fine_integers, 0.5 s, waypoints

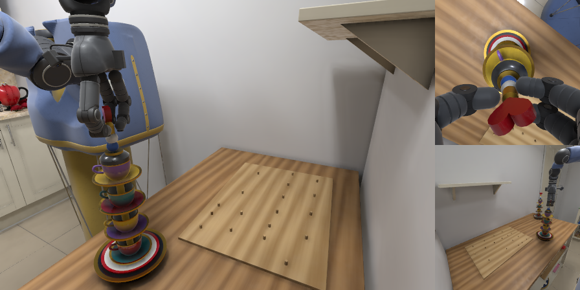R 530 -353 339, -1 1 -100, -56 83 1, 15, tips 0 -20 159, 15 18 160, -15 18 160. Base. Camera 954 -622 475, -50 79 -35, 85 53 -1
53006,-35344,33887,9144,-30036,-181,1538,0,-1981,15857,1517,1800,16020,-1517,1816,16007,0,0,0

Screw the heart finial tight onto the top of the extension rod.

53204,-35046,33841,21942,-22490,-87,1507,0,-1970,15858,1517,1787,16028,-1517,1812,16038,4,-1,2
